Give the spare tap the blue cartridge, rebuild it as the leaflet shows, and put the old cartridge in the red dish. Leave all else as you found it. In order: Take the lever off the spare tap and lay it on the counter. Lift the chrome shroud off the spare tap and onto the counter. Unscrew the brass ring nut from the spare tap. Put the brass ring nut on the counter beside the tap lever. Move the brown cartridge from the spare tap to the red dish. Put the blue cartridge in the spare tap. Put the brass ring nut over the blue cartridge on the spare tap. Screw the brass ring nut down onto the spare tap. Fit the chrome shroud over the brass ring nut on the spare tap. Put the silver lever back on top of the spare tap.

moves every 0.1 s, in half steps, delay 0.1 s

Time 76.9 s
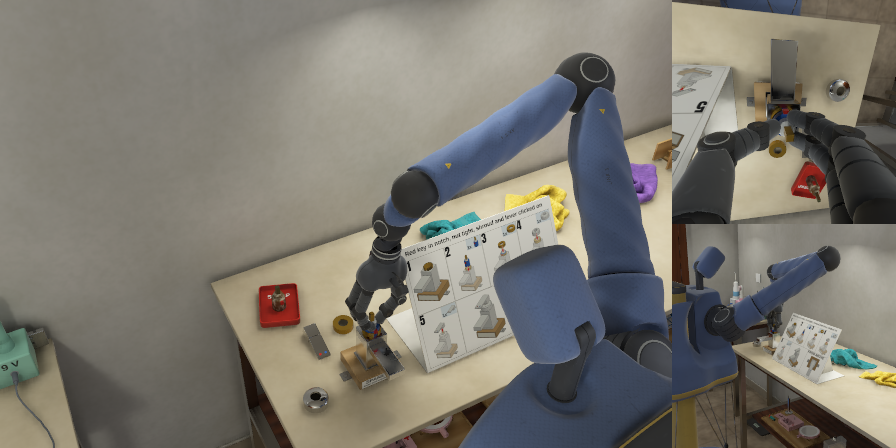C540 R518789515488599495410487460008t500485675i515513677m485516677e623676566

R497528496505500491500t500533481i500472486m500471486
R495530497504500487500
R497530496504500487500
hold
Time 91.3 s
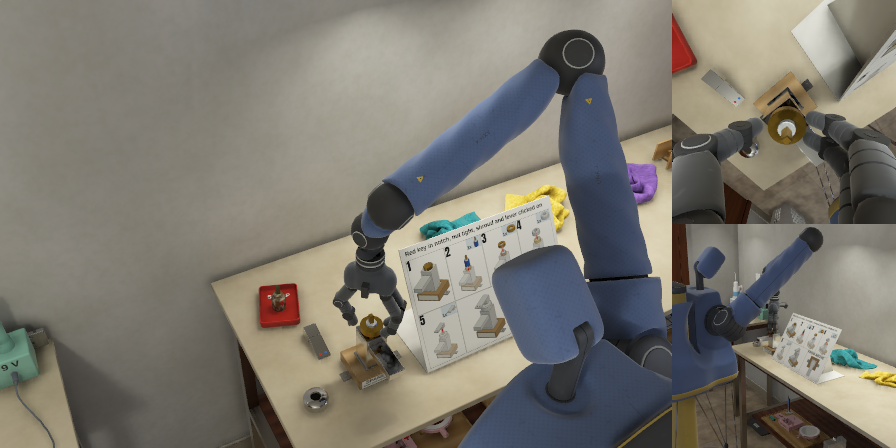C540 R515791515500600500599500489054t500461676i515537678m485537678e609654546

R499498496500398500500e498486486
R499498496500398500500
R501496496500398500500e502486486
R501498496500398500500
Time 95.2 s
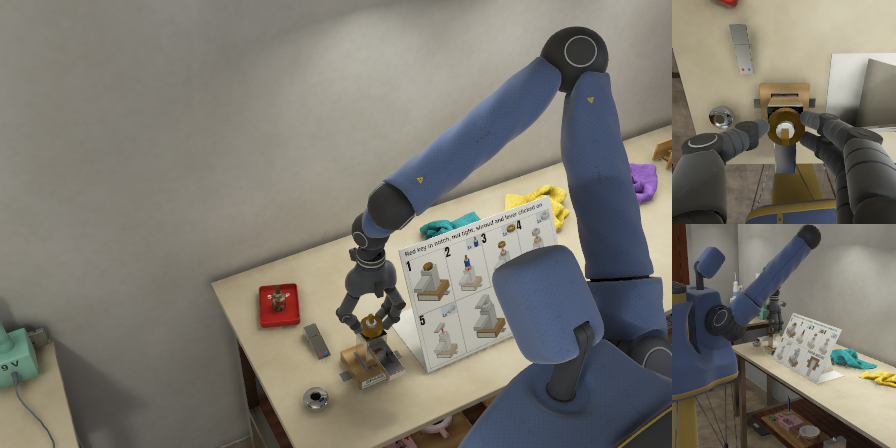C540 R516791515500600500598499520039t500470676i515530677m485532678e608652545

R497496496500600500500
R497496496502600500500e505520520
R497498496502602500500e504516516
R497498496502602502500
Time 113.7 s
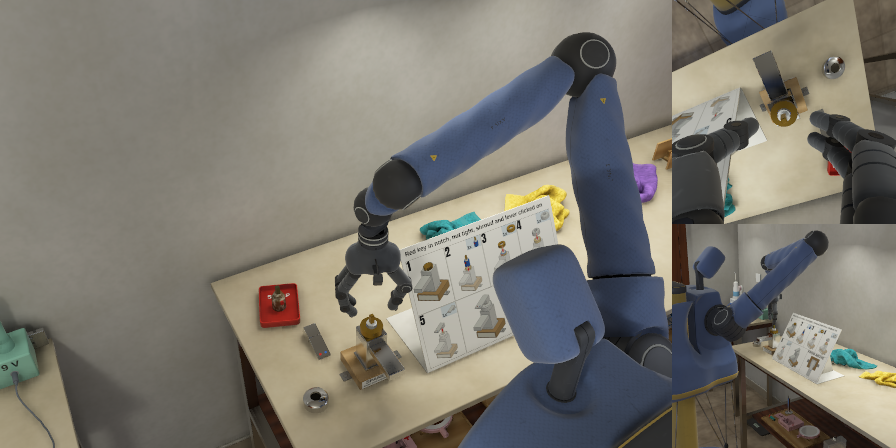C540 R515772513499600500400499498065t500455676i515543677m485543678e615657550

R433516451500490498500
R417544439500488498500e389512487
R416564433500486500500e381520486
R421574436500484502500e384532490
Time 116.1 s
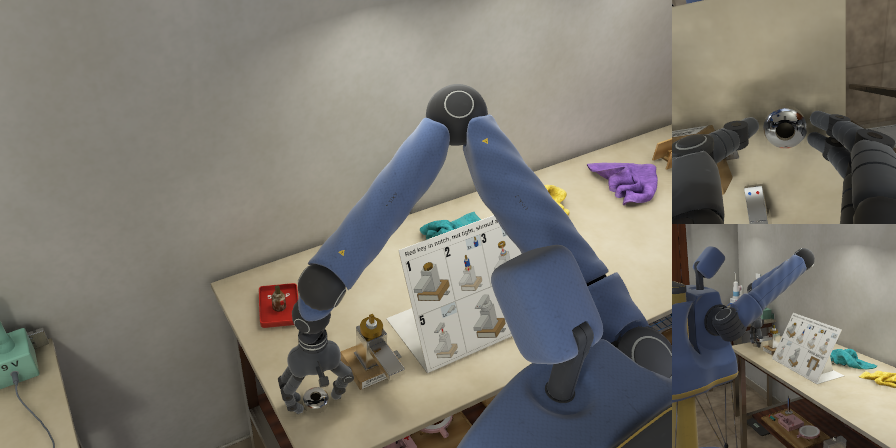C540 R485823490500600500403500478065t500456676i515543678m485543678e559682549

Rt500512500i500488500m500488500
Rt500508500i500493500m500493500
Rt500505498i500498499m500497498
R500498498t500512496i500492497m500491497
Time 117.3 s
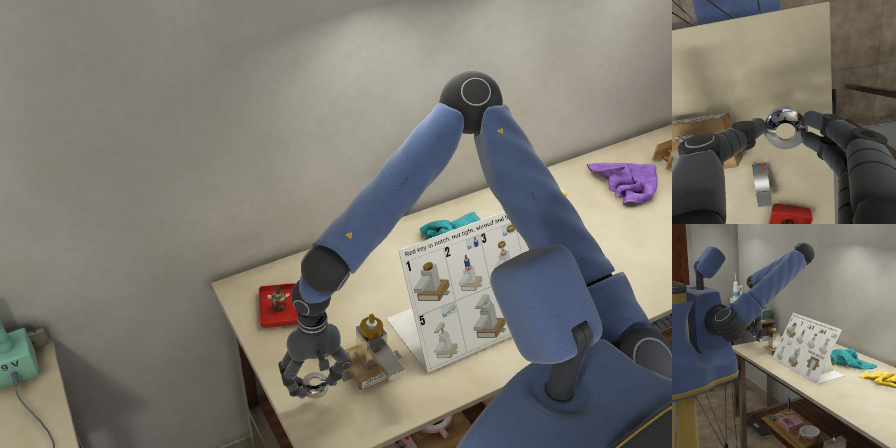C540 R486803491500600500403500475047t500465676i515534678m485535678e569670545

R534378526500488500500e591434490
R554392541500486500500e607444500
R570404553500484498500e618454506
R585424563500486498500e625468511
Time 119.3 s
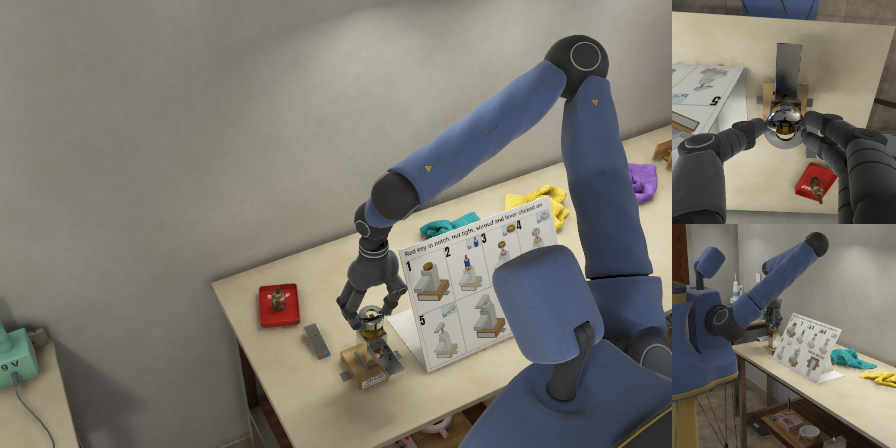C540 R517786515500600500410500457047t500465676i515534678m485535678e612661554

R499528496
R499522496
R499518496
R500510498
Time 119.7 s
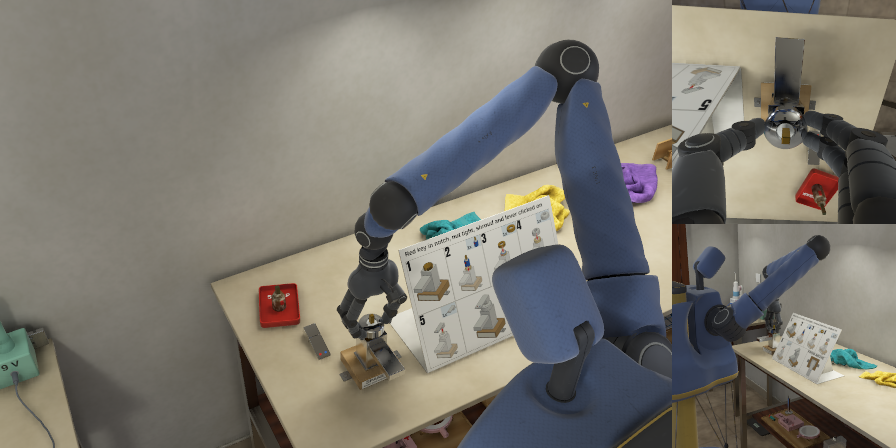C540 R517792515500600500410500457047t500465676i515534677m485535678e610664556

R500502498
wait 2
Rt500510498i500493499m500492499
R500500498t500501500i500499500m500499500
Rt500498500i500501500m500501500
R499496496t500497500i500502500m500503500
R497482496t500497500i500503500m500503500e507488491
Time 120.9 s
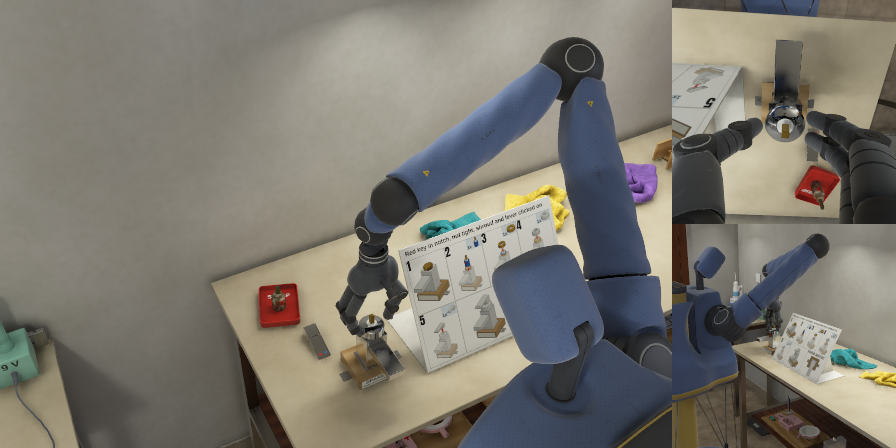C540 R517787515500600500410500457057t500460676i515539678m485540678e612661554

Ri500501500
R500498498t500504500i500496500m500496500
Rt500512500i500489500m500488500
Ri500489500
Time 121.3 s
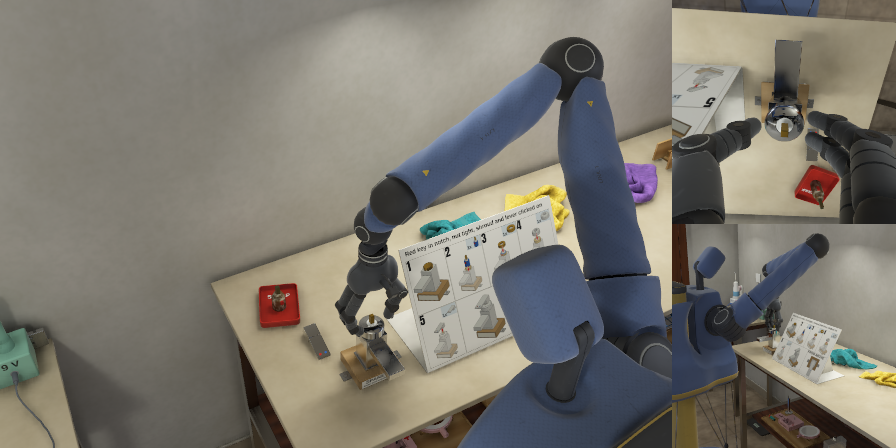C540 R517787515500600500410500457055t500461676i515538678m485538678e612661554

Rt500506500i500494500m500494500
Rt500509498i500493499m500493499
Rt500503500i500498500m500497500
Rt500509498i500494499m500493499
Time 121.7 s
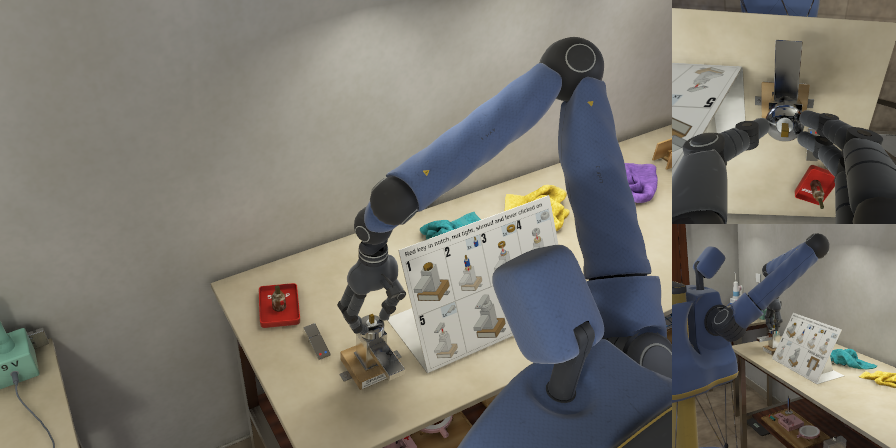C540 R517787515500600500410500457033t500473676i515528677m485528678e612661554

Rt500504499i500497499m500496499
R500500498t500501500i500499500m500498499
R500508498t500499500
R500518498
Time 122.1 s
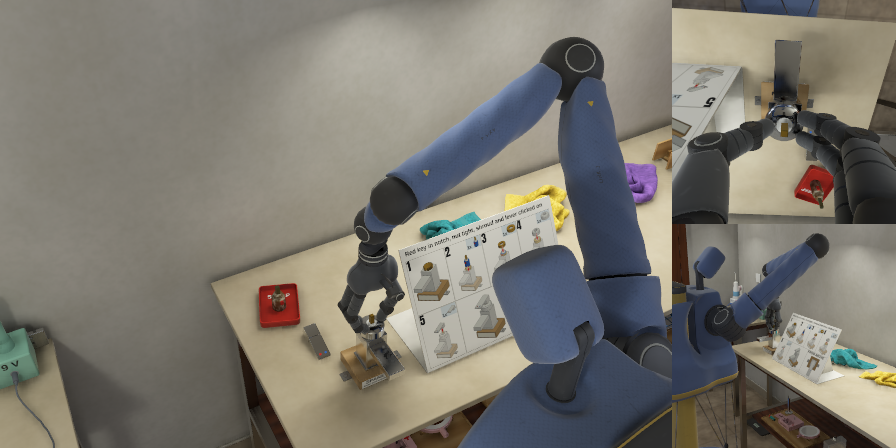C540 R517787515500600500410500457029t500475675i515526677m485527677e611662554

R502528498
R502534498
R502534498
hold
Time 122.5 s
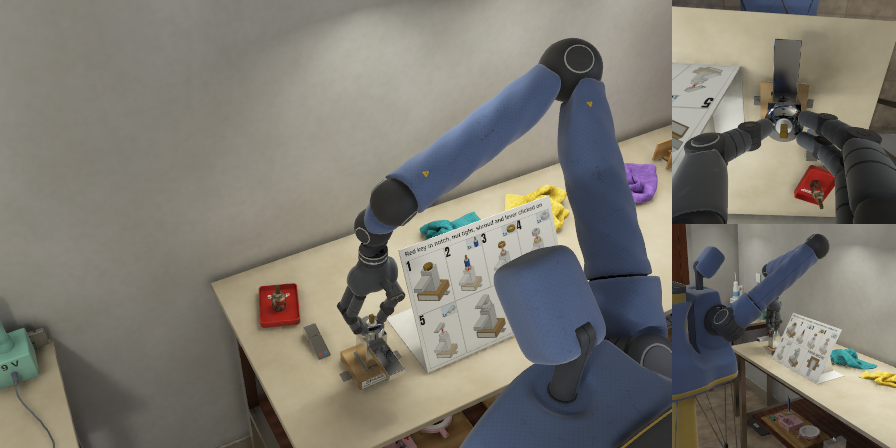C540 R516788515499600500410499457031t500474674i515527677m485528677e611662555

hold
R502504500t500500502i500499501
R502472500t500496502i500502501m500502501e517486490
R500436500t500492502i500505501m500504501e529468476
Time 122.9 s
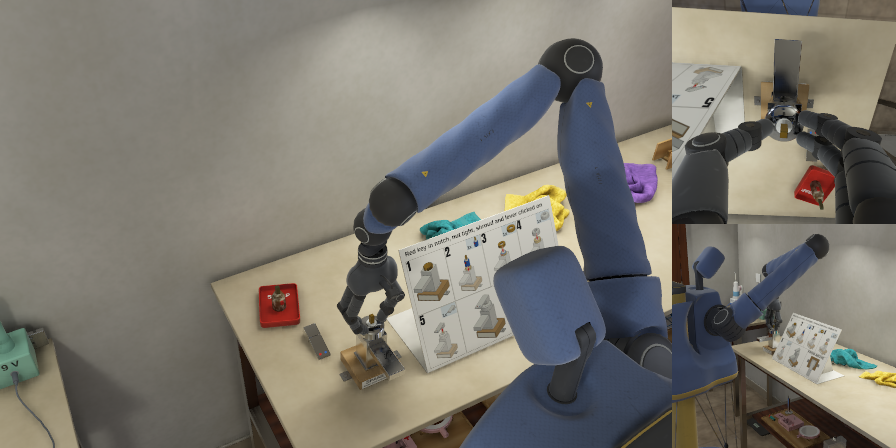C540 R516787515500600500410500457031t500474676i515527677m485527677e612662554

R497412496502500502500t500491501i500506501m500506501e532458469
R480432505504500501500e511470476
R458468520506500503500e480488487
R434512537511500505500e451506499
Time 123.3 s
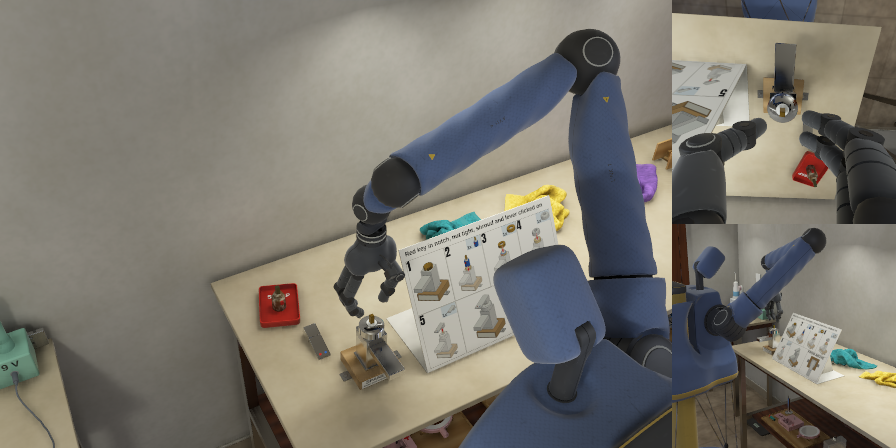C540 R513774517498600502410500457045t500465676i515533678m485533678e614655548

R418540548515500508500e434516505
R414560550518500512500e424524508
R418568548520500513500e425530510
R423576543520498513500e423538515
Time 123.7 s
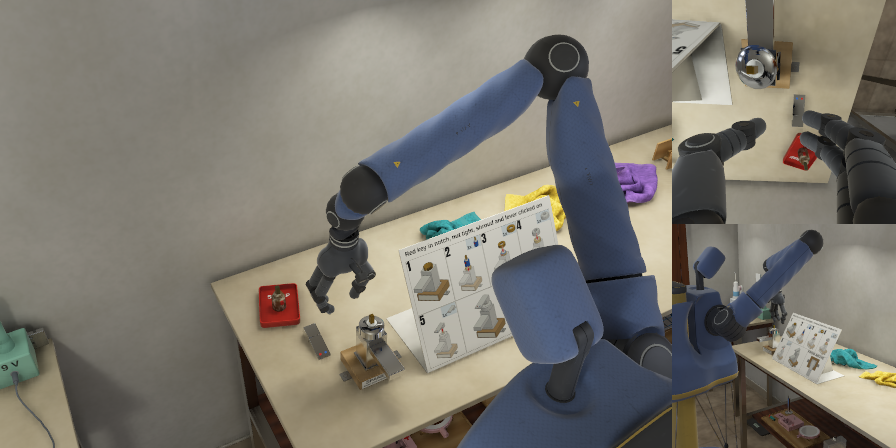C540 R495785528492599513410498457045t500465676i515533678m485533678e598659549

R431584540520498513500e424546517
R444592532518500512500e428550518
R457590522514500510500e438552519
R477576511509500507500e456546518
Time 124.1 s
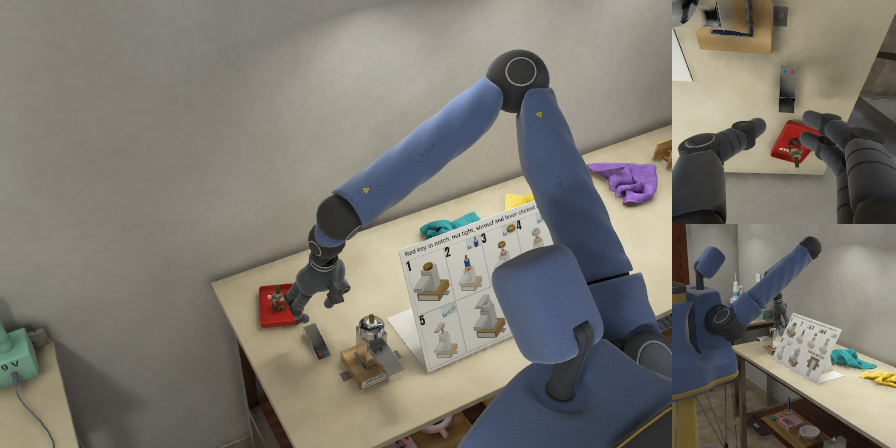C540 R483803536486596524410497457046t500465676i515533678m485533678e583668551

R494560501e472538518
R501534496
hold
hold
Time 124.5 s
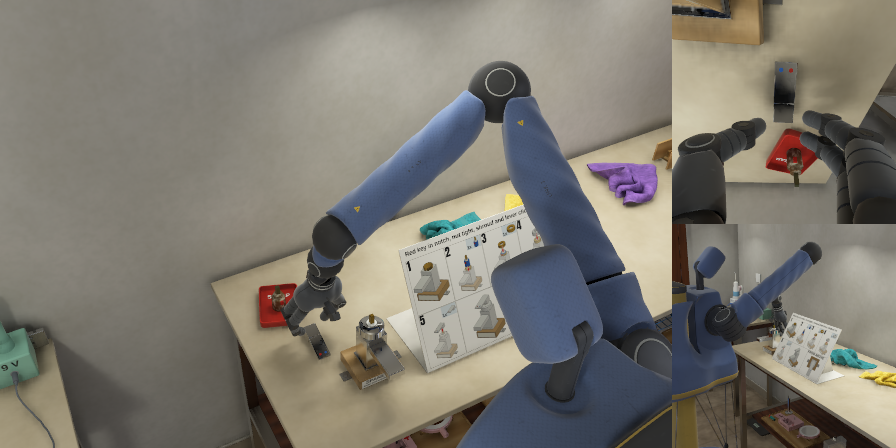C540 R482811536484595525410497457046t500465676i515533678m485533678e579673553

hold
R500526498
R502552498
R502554498e480536517
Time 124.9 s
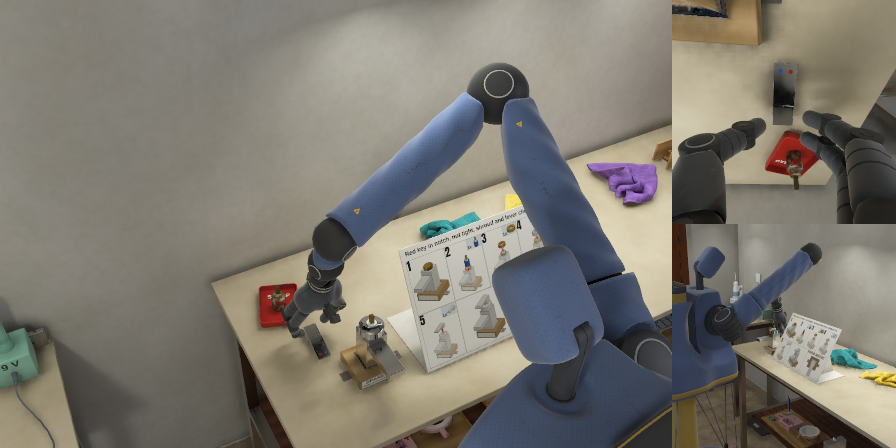C540 R482816536484595525410496456046t500465676i515533678m485533678e577676555

R500536498e487522510
R501516496
R501504496
hold
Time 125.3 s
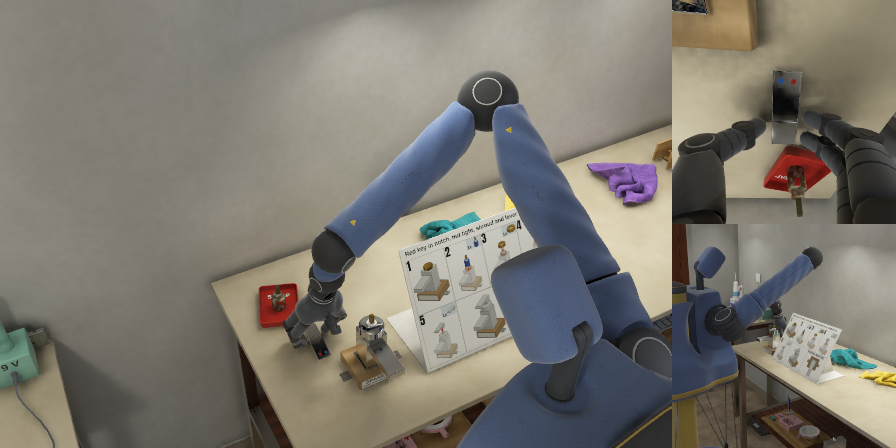C540 R482821536484595525410496456046t500465676i515533678m485533678e575679556

hold
Rt500504500i500495500m500496500
Rt500512500i500487500m500488500
R499496496500498500500m500488500
Rt500511500i500493500m500489500
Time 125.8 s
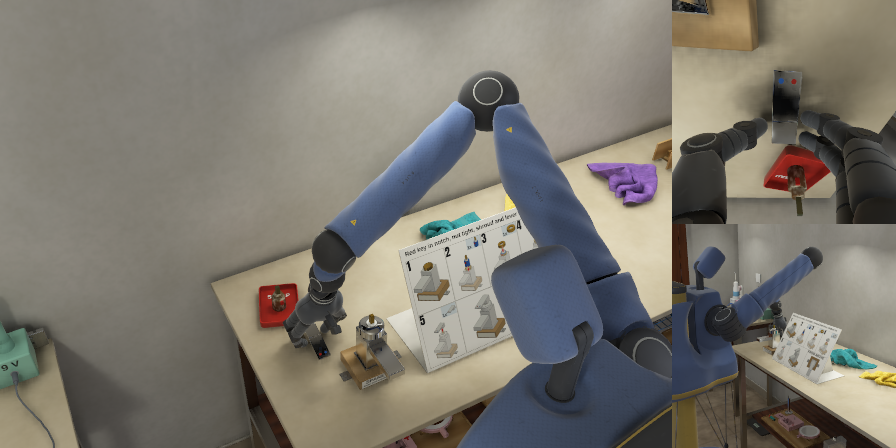C540 R482821536484595525410496456032t500472677i515526679m485527678e575679556

Rt500508497i500493497m500494498
Rt500522490i500482492m500484493
Rt500534481i500472487m500474487
R500492498t500535482m500474488
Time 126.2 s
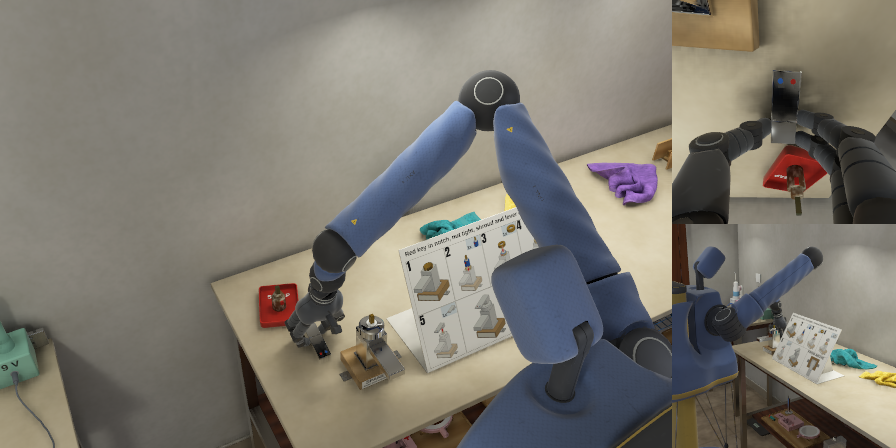C540 R482821536484595525410496456026t500475676i515523678m485523678e575679556

R500464498t500536481i500470487m500471488
R500428498e529462488
R503394495496500499500e548444481
R509374491491500495500e562440479
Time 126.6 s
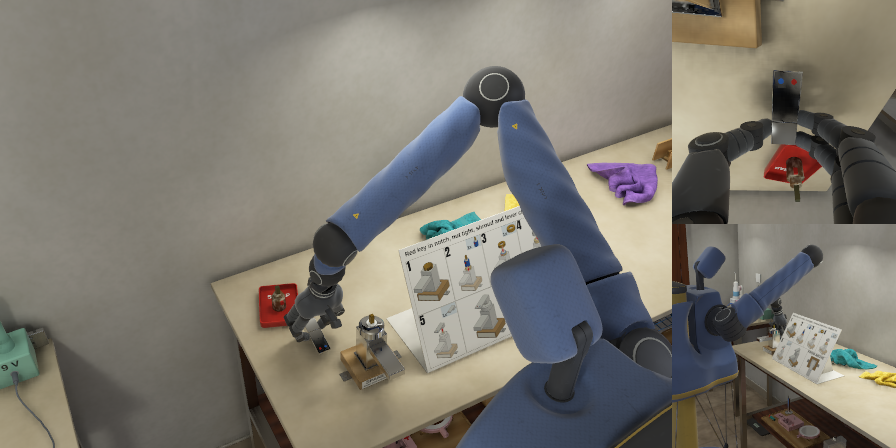C540 R483812536484595525410496456025t500476676i515523678m485523677e581671553

R522370485487500494500e572444480
R537374475485500492500e576450483
R559386462481502491500e583456489
R576402449480502489500e588464492
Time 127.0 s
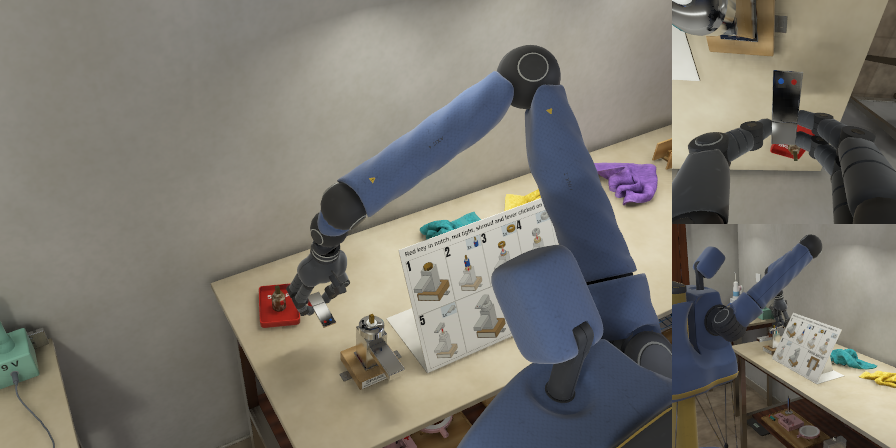C540 R489786532487598516410496456025t500476675i515523678m485523677e598659549

R589424441480500489500e589476498
R596442436481500491500e589486502
R593466439485500492500e580496507
R582490446489500491500e560506512
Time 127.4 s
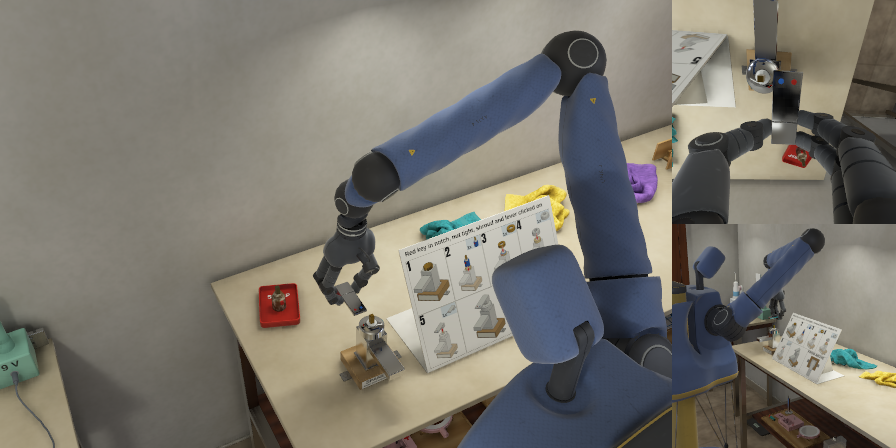C540 R508771520493600503410495457025t500476675i515523678m485523677e616655549

R551518463491500493500e530516516
R522534481
R503528494
hold
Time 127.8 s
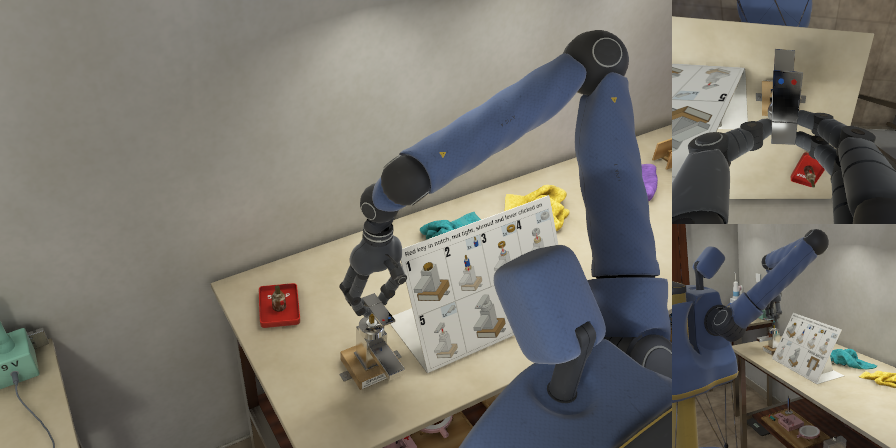C540 R517776514496600499410496457025t500476675i515523678m485523677e619658552

R501498496
hold
hold
hold
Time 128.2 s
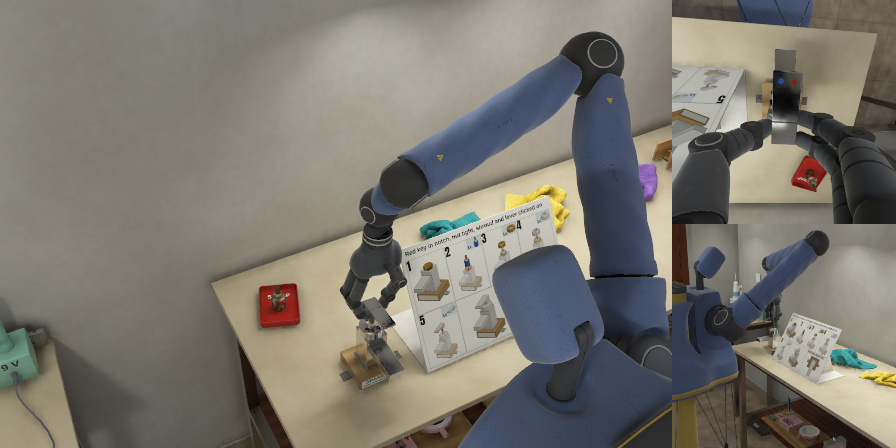C540 R517776514496600498410496457025t500476675i515523678m485523677e619658552

R497510496502500500500
R499520496504498497500
R499524496
R500520498502500500500
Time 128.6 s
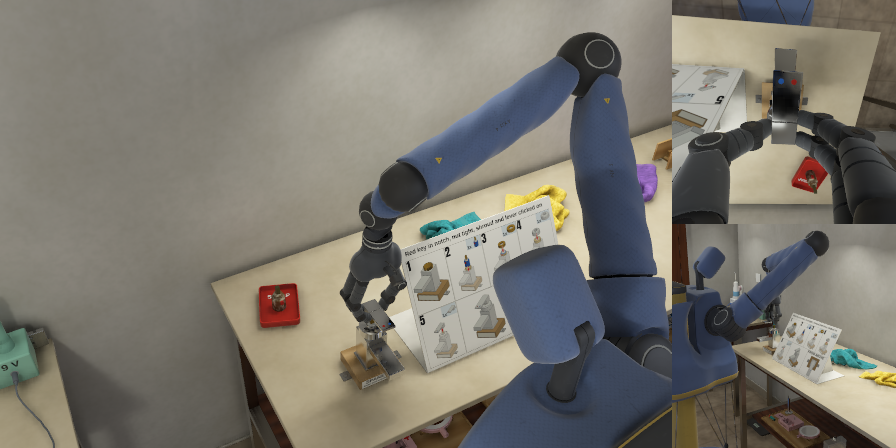C540 R517779514497600500410498456025t500476675i515523678m485523677e616659552

R500518498
R500516498
R500514498
R500514498
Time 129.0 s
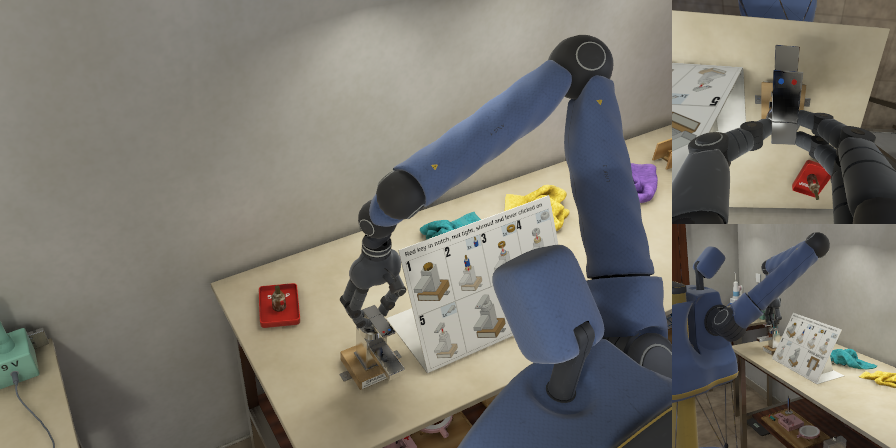C540 R517783514497600500410498457025t500476675i515523678m485524677e615661554

R500514498
Re494504503
hold
hold
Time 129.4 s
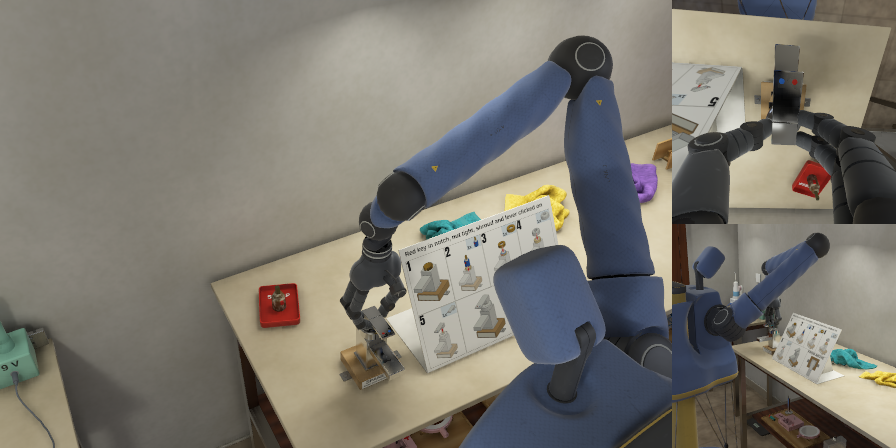C540 R517783514497600501410497457025t500476675i515523677m485524677e615660553

hold
R500506498t500527488i500477491m500478492
R500502498t500510497i500492498m500492498
R500502498t500499500i500501500m500501500
R500498498t500498500i500502500m500502500
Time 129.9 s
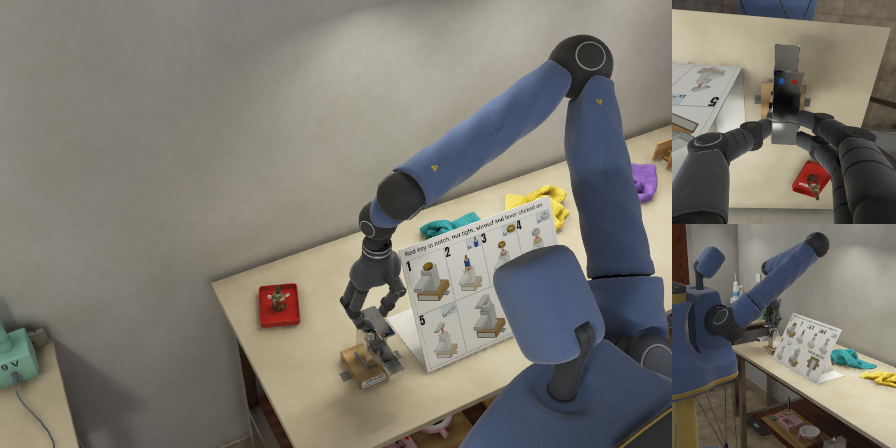C540 R517783514497600500410497457027t500475675i515524678m485525677e615660553

R498488500500500498500t500497500i500503500m500503500
R498474500499500496500
R498468500499500496500
R498470500i500502500
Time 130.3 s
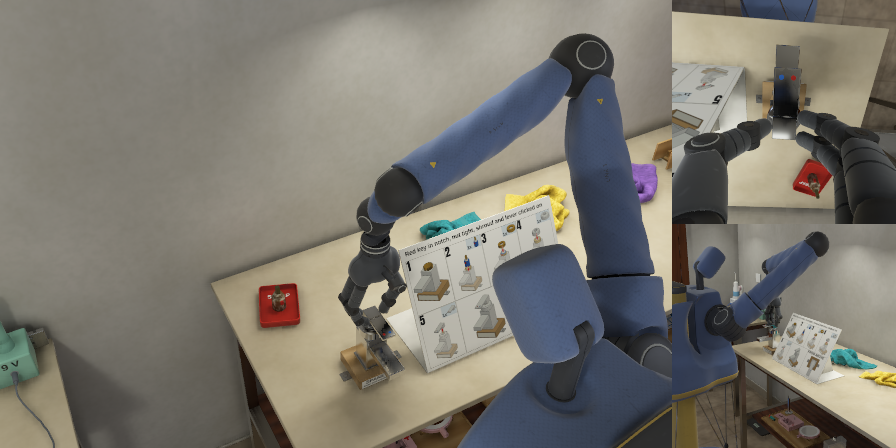C540 R517779515499600500410499457033t500472675i515527678m485527677e615658552

R498482498502500498500t500499500m500501500
Rt500498501i500502500
Rt500498501m500502500
Rt500498501
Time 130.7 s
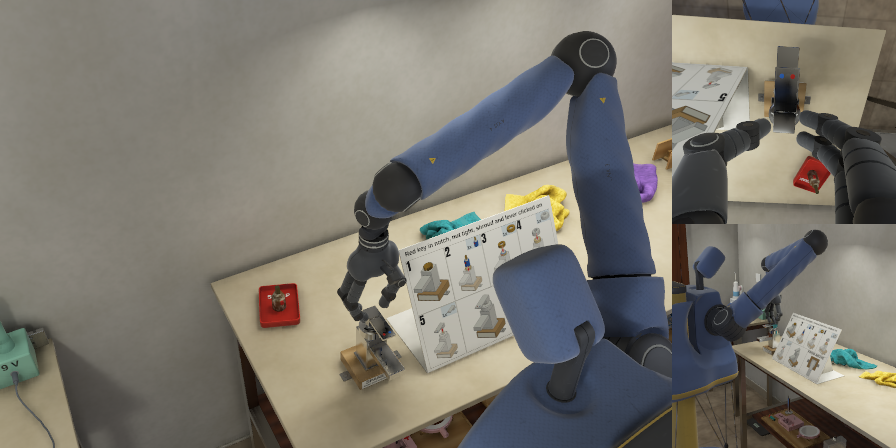C540 R517777515500600500410500457036t500470676i515529678m485529678e615657551

Rt500503500i500496500m500497500
Rt500511500i500488500m500489500
hold
Rt500503499i500497499m500498500
R500498498t500515495i500488496m500489497
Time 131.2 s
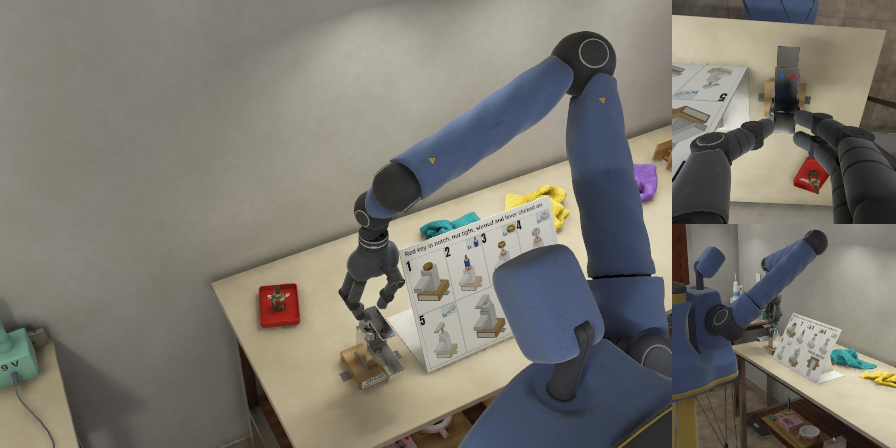C540 R517777515500600500410500457018t500480676i515519678m485520678e615657551

Rt500503499i500497499m500498499
Rt500513496i500489497m500489497
Rt500494503i500503502m500502502
Rt500503500i500498500m500498500
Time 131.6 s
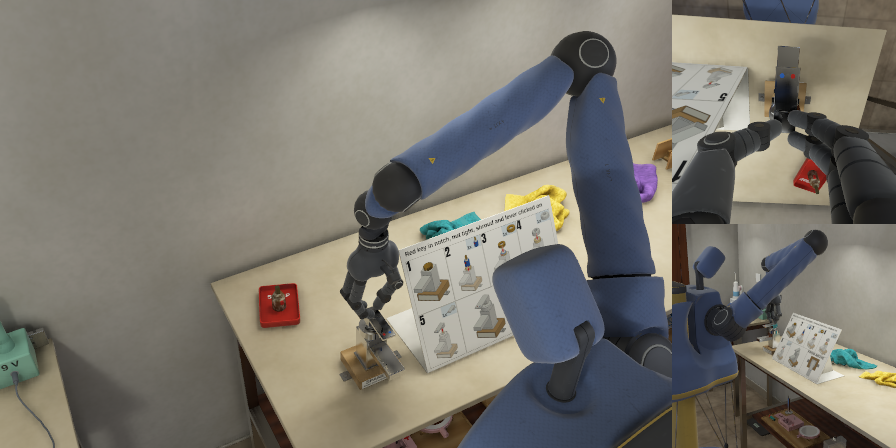C540 R517777515500600500410500457002t500489673i515512676m485514676e615657551

R499506496t500492503i500506502m500504502
R499514496
R500518498t500495502e495510507
R500522498i500504502m500503502e495510507
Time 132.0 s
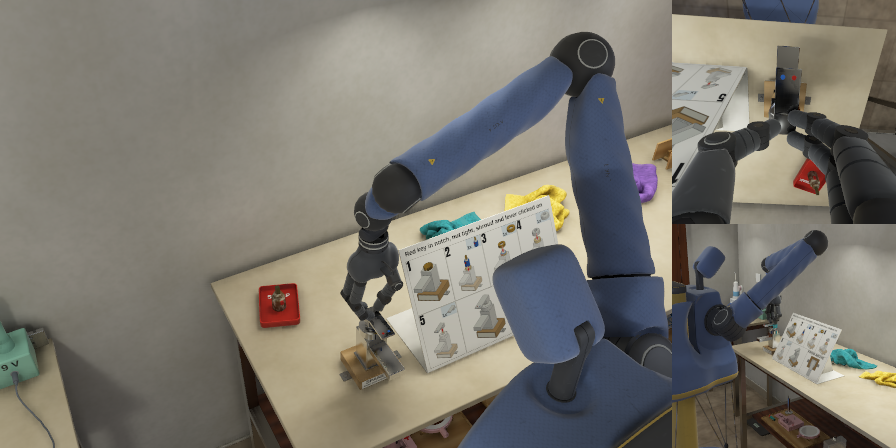C540 R517778515499600500410500457010t500482676i515514676m485515676e615658551

R502528498500500498500i500505503m500504503e491514511
R502534500m500505503e488518514
R502534500i500506504m500506504
Rt500499501i500508505m500507505
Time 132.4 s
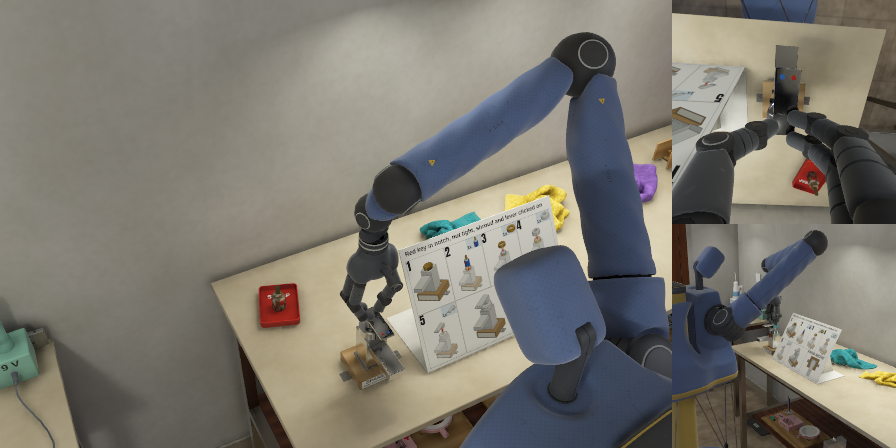C540 R516779514499600500410499457010t500481676i515513675m485514675e615658552

Rt500502499i500505503m500505503
Rt500506498i500501502m500501502
R504530499t500508497i500500501m500500501
R504508499t500502499i500506502m500505502
R502482500t500490500i500515503m500515503
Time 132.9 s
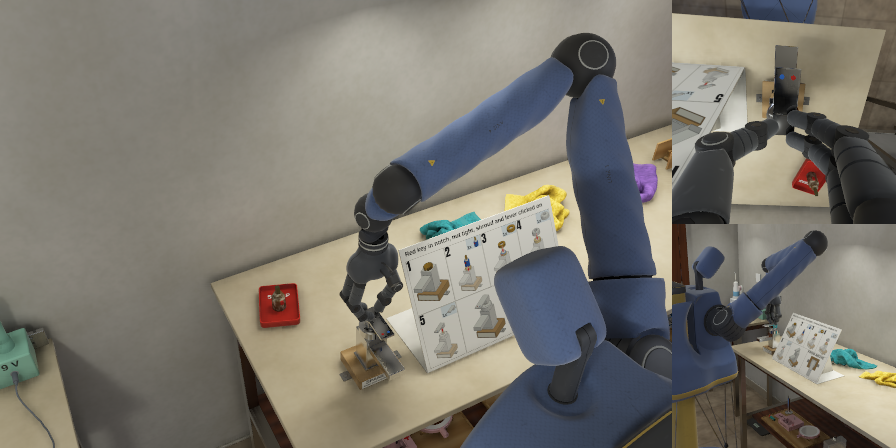C540 R516779515499600500410499457007t500484675i515514675m485514675e615658551

R502450500t500480502i500521503m500521503e518476481
R499422496t500481502i500518502m500518502e526464470
R499412492e528462468
R499418494t500496500e524468470
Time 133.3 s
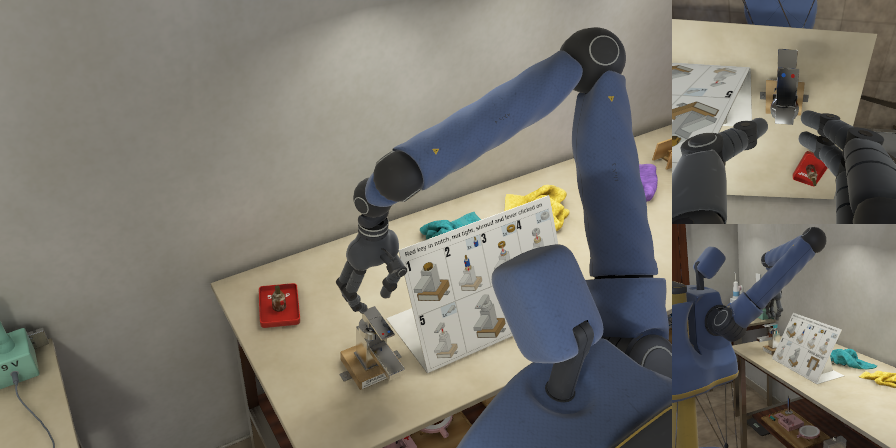C540 R517766515500600500410500457047t500464677i515534678m485534678e620652546

R498430498e519472475
R498448498e513480480
R498472498
hold
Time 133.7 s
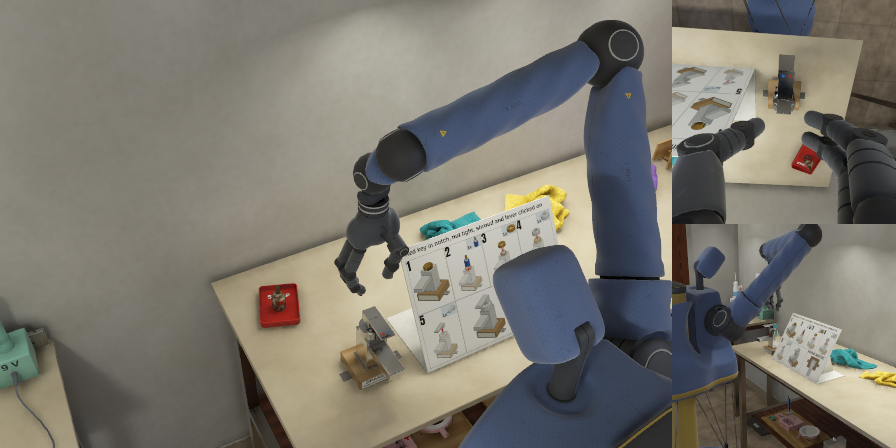C540 R517755515500600500410500457049t500463677i515535678m485535678e623647541

hold
R499498496
hold
hold
hold
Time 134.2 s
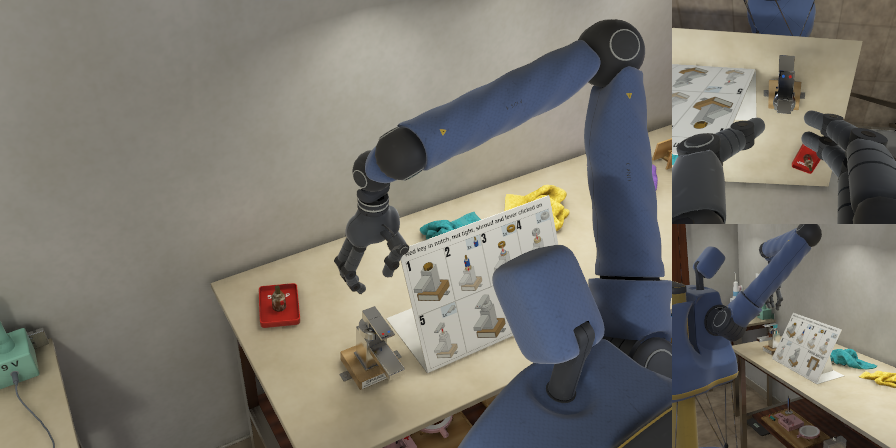C540 R517755515500600500410500457049t500463677i515535678m485535678e622647541

R499498496
hold
hold
hold
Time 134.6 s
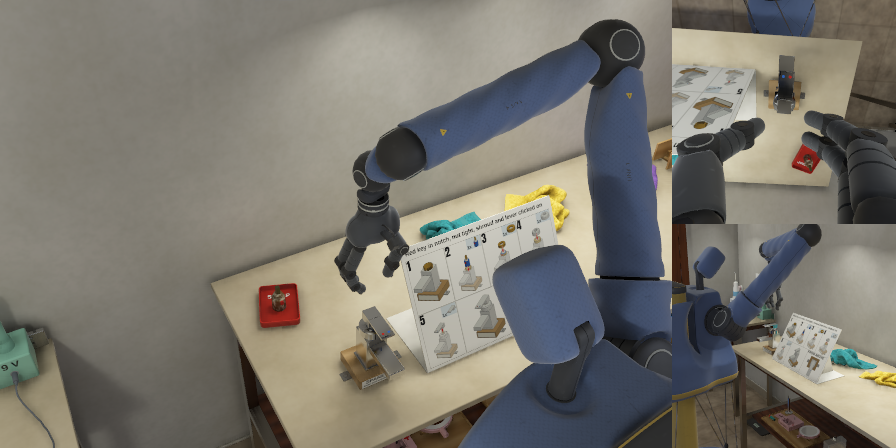C540 R517755515500600500410500457049t500463677i515535678m485535678e622647541

hold
hold
hold
hold
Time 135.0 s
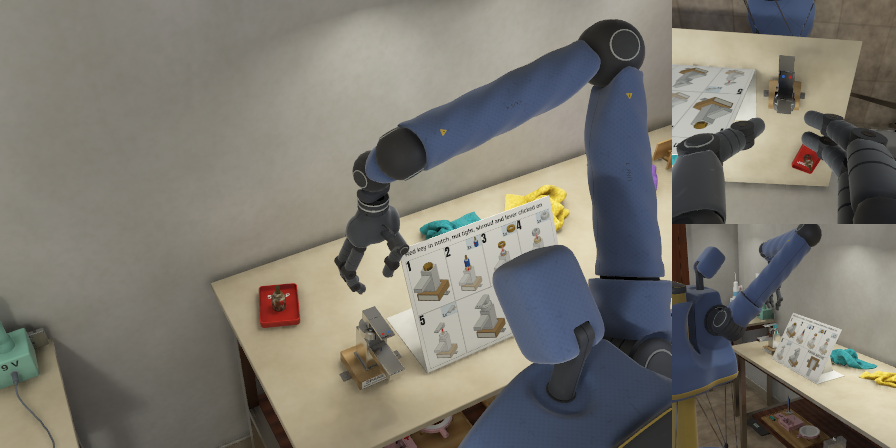C540 R517755515500600500410500457049t500463677i515535678m485535678e622647541

done
